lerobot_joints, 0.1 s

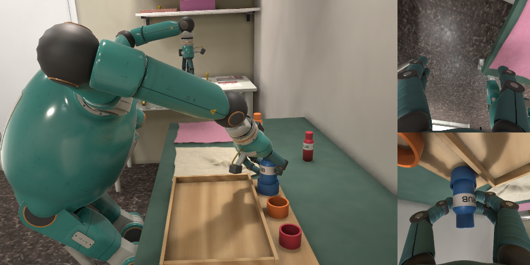R joints 98 130 -90 126 123 -28 -125, 442 -403 854, 53 35 -77, -56 83 -1, 36, tips 0 -26 145, 12 27 146, -12 26 146. L joints 81 108 -35 108 -70 99 -61, 429 421 957, 0 0 -100, 0 -100 0, 126, tips 0 75 145, 12 -74 147, -12 -74 147. Torso joints 349. Base. Camera 119 -1075 1196, 21 93 -32, 97 -24 -4
{"right_j1.pos": 97.7, "right_j2.pos": 129.7, "right_j3.pos": -90.4, "right_j4.pos": 126.1, "right_j5.pos": 123.0, "right_j6.pos": -27.7, "right_j7.pos": -124.6, "right_grip.pos": 28, "right_thumb_x.pos": 0.0, "right_thumb_y.pos": -26.3, "right_thumb_z.pos": 145.1, "right_index_x.pos": 11.5, "right_index_y.pos": 26.8, "right_index_z.pos": 146.4, "right_middle_x.pos": -11.5, "right_middle_y.pos": 26.0, "right_middle_z.pos": 146.1, "left_j1.pos": 80.5, "left_j2.pos": 108.4, "left_j3.pos": -34.6, "left_j4.pos": 107.8, "left_j5.pos": -70.1, "left_j6.pos": 99.4, "left_j7.pos": -60.7, "left_grip.pos": 100, "left_thumb_x.pos": 0.0, "left_thumb_y.pos": 75.1, "left_thumb_z.pos": 145.4, "left_index_x.pos": 11.5, "left_index_y.pos": -74.1, "left_index_z.pos": 146.5, "left_middle_x.pos": -11.5, "left_middle_y.pos": -74.1, "left_middle_z.pos": 146.5, "t1.pos": 349.5, "forward.pos": 0.0, "left.pos": 0.0, "turn_left.pos": 0.0}

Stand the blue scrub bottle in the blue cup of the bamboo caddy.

{"right_j1.pos": 97.6, "right_j2.pos": 129.6, "right_j3.pos": -90.4, "right_j4.pos": 126.1, "right_j5.pos": 122.9, "right_j6.pos": -27.7, "right_j7.pos": -124.4, "right_grip.pos": 18, "right_thumb_x.pos": 0.0, "right_thumb_y.pos": -24.9, "right_thumb_z.pos": 144.6, "right_index_x.pos": 11.5, "right_index_y.pos": 25.8, "right_index_z.pos": 145.9, "right_middle_x.pos": -11.5, "right_middle_y.pos": 25.0, "right_middle_z.pos": 145.6, "left_j1.pos": 80.5, "left_j2.pos": 108.4, "left_j3.pos": -34.6, "left_j4.pos": 107.8, "left_j5.pos": -70.1, "left_j6.pos": 99.4, "left_j7.pos": -60.7, "left_grip.pos": 100, "left_thumb_x.pos": 0.0, "left_thumb_y.pos": 75.1, "left_thumb_z.pos": 145.4, "left_index_x.pos": 11.5, "left_index_y.pos": -74.1, "left_index_z.pos": 146.5, "left_middle_x.pos": -11.5, "left_middle_y.pos": -74.1, "left_middle_z.pos": 146.5, "t1.pos": 349.5, "forward.pos": 0.1, "left.pos": -0.2, "turn_left.pos": 0.0}
